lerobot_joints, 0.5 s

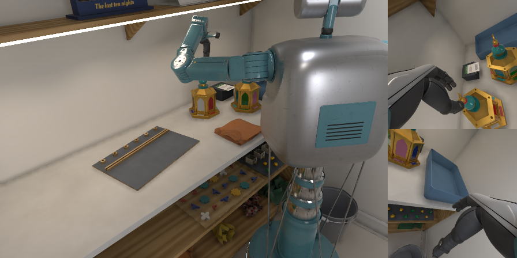R joints 10 26 -5 139 19 -101 23, 399 -253 142, 0 0 -100, 100 0 0, 96, tips 15 -12 123, 21 106 124, 4 106 125. L joints 76 57 -43 92 69 -84 11, 562 357 326, 1 3 -100, -97 24 -1, 40, tips 15 -19 124, 21 -74 126, 4 -74 125. Torso joints 349. Base. Camera -878 512 733, 87 -4 -50, -8 -100 -6
{"right_j1.pos": 9.8, "right_j2.pos": 25.6, "right_j3.pos": -5.4, "right_j4.pos": 138.8, "right_j5.pos": 18.5, "right_j6.pos": -101.3, "right_j7.pos": 22.8, "right_grip.pos": 100, "right_thumb_x.pos": 15.0, "right_thumb_y.pos": -12.0, "right_thumb_z.pos": 123.1, "right_index_x.pos": 21.2, "right_index_y.pos": 105.6, "right_index_z.pos": 124.3, "right_middle_x.pos": 4.0, "right_middle_y.pos": 106.3, "right_middle_z.pos": 125.3, "left_j1.pos": 75.8, "left_j2.pos": 56.5, "left_j3.pos": -43.3, "left_j4.pos": 92.2, "left_j5.pos": 68.7, "left_j6.pos": -83.9, "left_j7.pos": 11.2, "left_grip.pos": 42, "left_thumb_x.pos": 15.3, "left_thumb_y.pos": -19.1, "left_thumb_z.pos": 124.5, "left_index_x.pos": 20.7, "left_index_y.pos": -74.0, "left_index_z.pos": 125.8, "left_middle_x.pos": 4.4, "left_middle_y.pos": -74.1, "left_middle_z.pos": 125.2, "t1.pos": 349.1, "forward.pos": 0.0, "left.pos": 0.0, "turn_left.pos": 0.0}

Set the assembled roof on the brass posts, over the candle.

{"right_j1.pos": 9.8, "right_j2.pos": 25.6, "right_j3.pos": -5.5, "right_j4.pos": 138.8, "right_j5.pos": 18.5, "right_j6.pos": -101.3, "right_j7.pos": 22.9, "right_grip.pos": 100, "right_thumb_x.pos": 15.0, "right_thumb_y.pos": -12.0, "right_thumb_z.pos": 123.1, "right_index_x.pos": 21.2, "right_index_y.pos": 105.6, "right_index_z.pos": 124.3, "right_middle_x.pos": 4.0, "right_middle_y.pos": 106.3, "right_middle_z.pos": 125.3, "left_j1.pos": 72.1, "left_j2.pos": 60.2, "left_j3.pos": -42.3, "left_j4.pos": 105.6, "left_j5.pos": 69.1, "left_j6.pos": -85.3, "left_j7.pos": 21.0, "left_grip.pos": 41, "left_thumb_x.pos": 15.4, "left_thumb_y.pos": -19.0, "left_thumb_z.pos": 124.5, "left_index_x.pos": 20.7, "left_index_y.pos": -74.0, "left_index_z.pos": 125.8, "left_middle_x.pos": 4.5, "left_middle_y.pos": -74.0, "left_middle_z.pos": 125.2, "t1.pos": 349.1, "forward.pos": -0.2, "left.pos": 0.1, "turn_left.pos": 0.0}
